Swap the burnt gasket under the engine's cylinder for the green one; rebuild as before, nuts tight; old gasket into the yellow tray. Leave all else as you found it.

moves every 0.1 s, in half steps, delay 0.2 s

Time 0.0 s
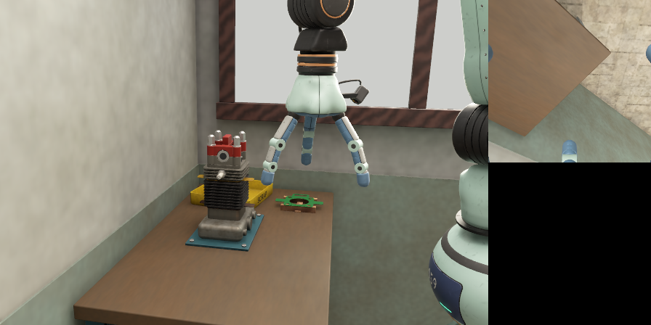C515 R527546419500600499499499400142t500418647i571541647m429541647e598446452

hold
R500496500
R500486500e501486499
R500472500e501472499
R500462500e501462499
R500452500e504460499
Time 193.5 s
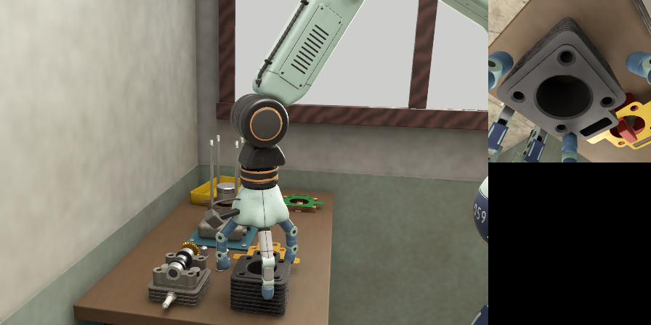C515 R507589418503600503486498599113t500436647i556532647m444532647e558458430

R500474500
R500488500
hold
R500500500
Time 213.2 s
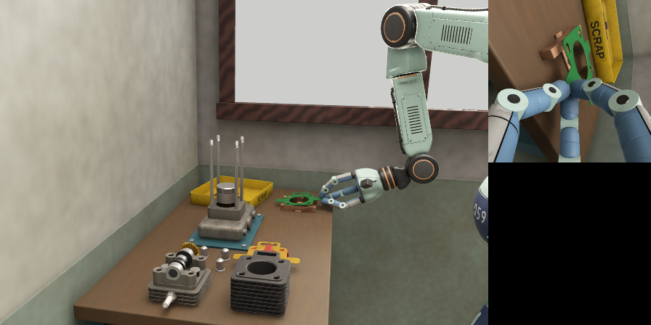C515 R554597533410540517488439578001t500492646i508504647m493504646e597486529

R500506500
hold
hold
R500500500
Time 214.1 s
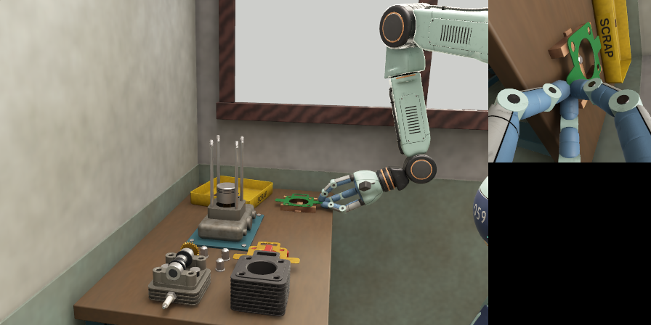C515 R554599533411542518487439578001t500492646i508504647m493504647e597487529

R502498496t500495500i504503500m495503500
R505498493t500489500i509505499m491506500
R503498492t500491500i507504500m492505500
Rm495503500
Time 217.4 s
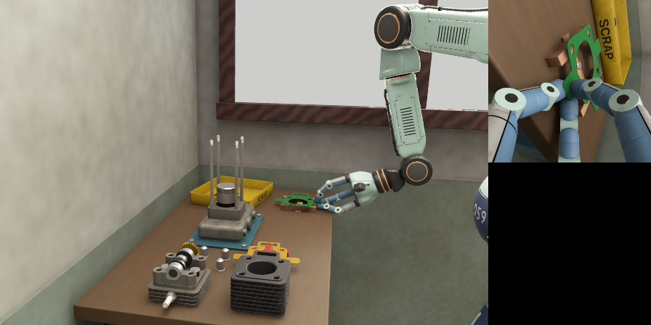C515 R551599532411542520489439579003t500490646i508504647m491504646e593487527

R500482500502502511500
R501474499505500517500
R501468499505500520500
R501466501505500520500m504499498
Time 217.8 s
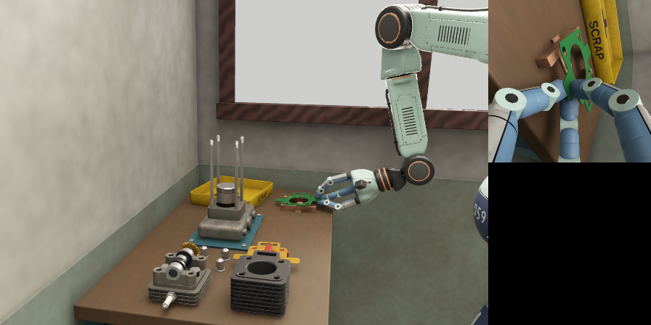C515 R551595532409535521494437578002t500491646i508504647m492504646e594488528

R500464500503500519500i493498496
R500464500503500516500
R500468500502500511500
R500480500
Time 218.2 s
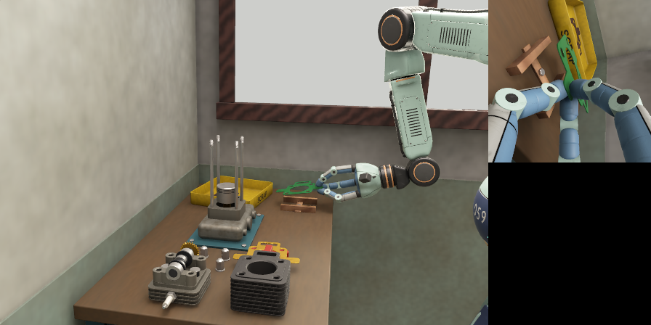C515 R551586532405521522503435576002t500491646i508504646m491504646e596488529

hold
Rm505500499
hold
R500498500
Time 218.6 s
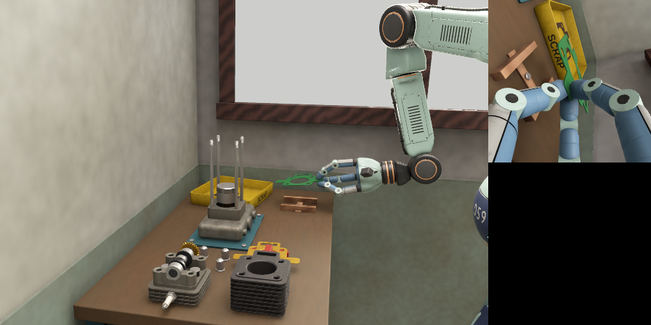C515 R551584532404519522505435576002t500491646i508504646m491504646e597487529

R492478500501498501500
R483456496500498503500m504499498
R475436493500496503500
R469424493500496503500
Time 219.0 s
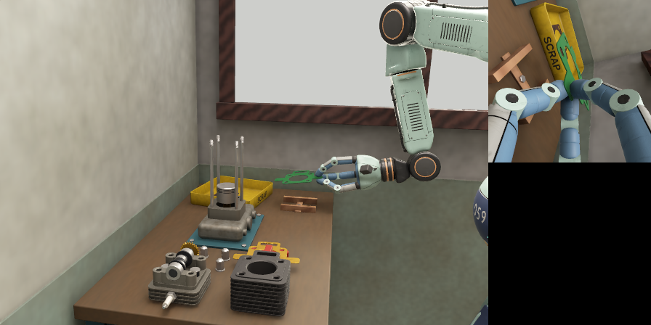C515 R549579532404518522505435576002t500491646i508504646m492505646e596482527

R466418492498496504500
R465412491498496504500
R461412487498496504500
R457416479500496506500
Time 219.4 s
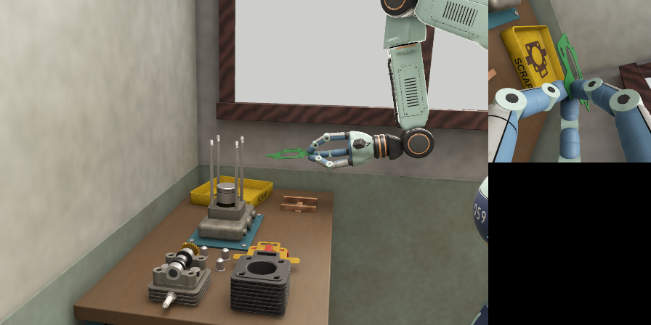C515 R542561530403516519504435576002t500491646i508504646m492505646e593464519

R452424468500494506500
R449432457498494504500
R445450445498496504500
R441468432500496506500
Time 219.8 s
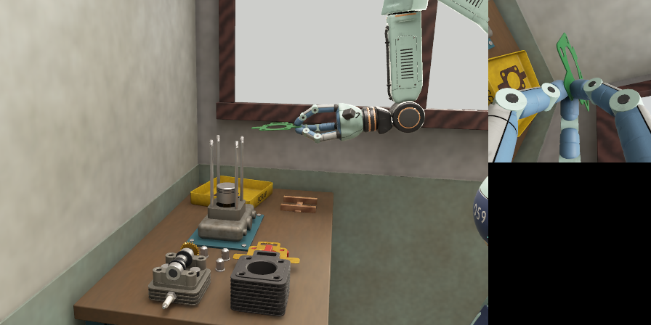C515 R531543523402513515503436577002t500491646i508504646m492505646e590449506

R442488426
R443498422500498503500
R448506423
R450510429
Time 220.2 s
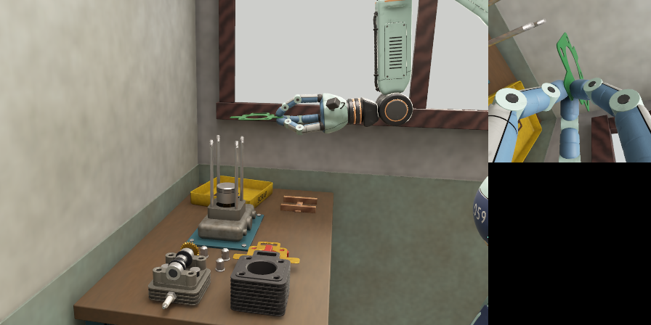C515 R518539507401510513503437577002t500491646i508504646m492505646e579446492

R455514444
R460514455
R469514469
R477512477i492498496
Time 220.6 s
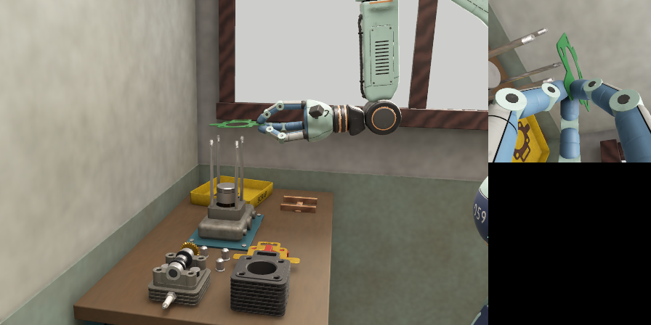C515 R508542494401510513504437577002t500491646i508504646m492505646e570449481

R488506489
hold
hold
hold
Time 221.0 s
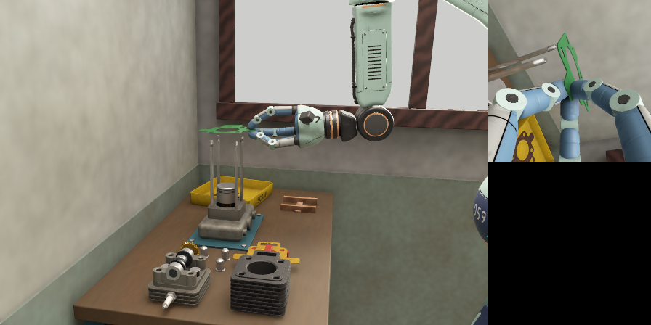C515 R505543491401510513504437577002t500491646i508504646m492505646e568450478

hold
R496510501499502496500
R494518503498504491500
R499516501m504500498
R500512500
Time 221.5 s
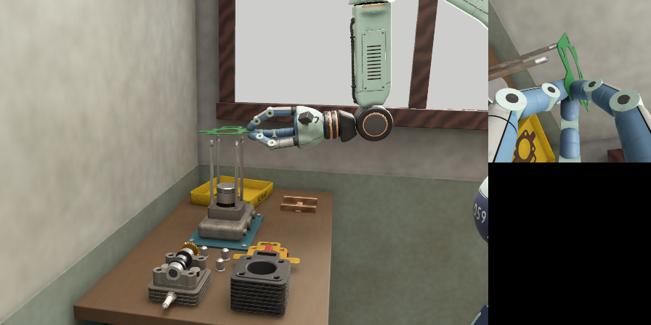C515 R504545491402513514503438578002t500491646i508504646m492505646e568450477

R500512500
R500512500t501501499
R500512500
R500510500
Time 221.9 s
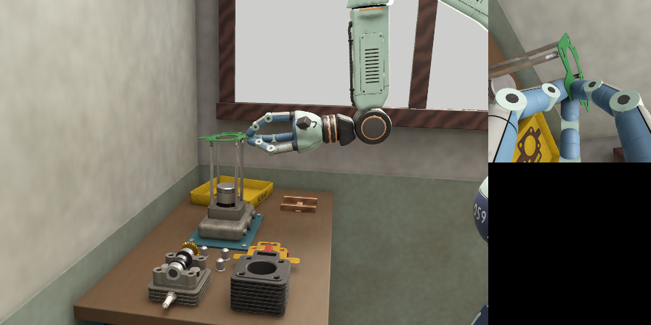C515 R504548491402514514503438578002t500491646i507505646m492505646e566453478

R500510500
R500512500
R500512500
R500508500
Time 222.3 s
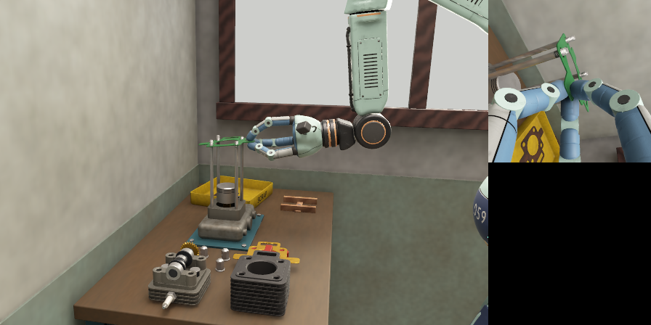C515 R504551491402514514503438578003t500491646i507505646m492505646e565455479

R500504500
hold
hold
R500512500
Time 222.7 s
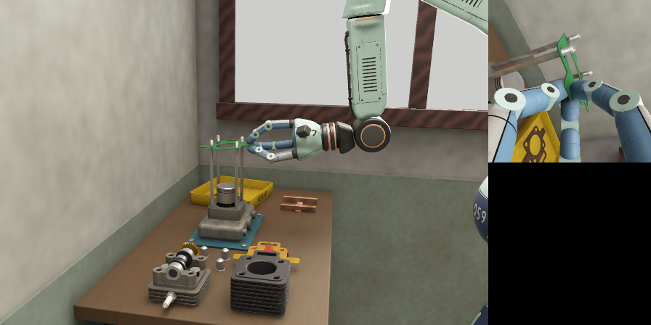C515 R504552491402514514503438578003t500491646i507505646m492505646e564456479

R500522500
R500528500
R500532500
R500538500
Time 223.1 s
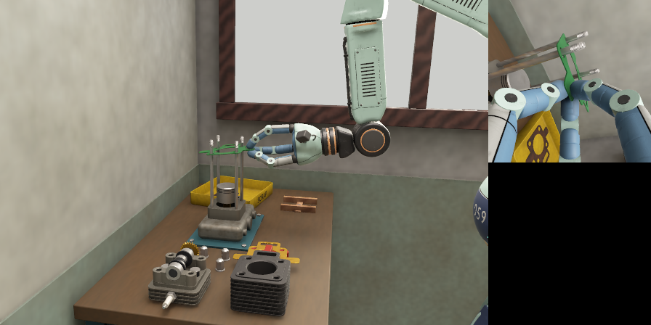C515 R504556491402514514503438578003t500491646i507505646m492505646e562460480

R500542500
R499544501
R500548500
R500550500t501502499
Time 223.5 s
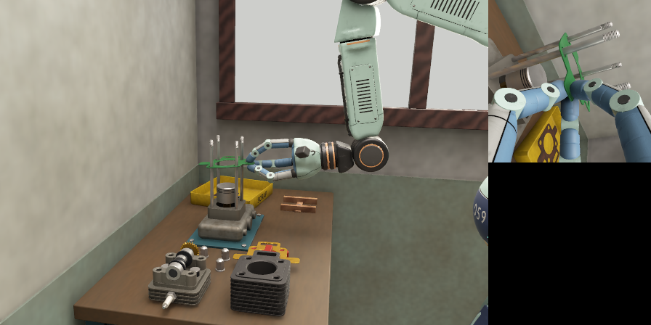C515 R504565491402514514503438578003t500491646i507505646m492505646e559469482

R499548501t501502499m504499499
R499546501t501502499
R499544501499500501500t501502499
R499538501500500503500t501502499
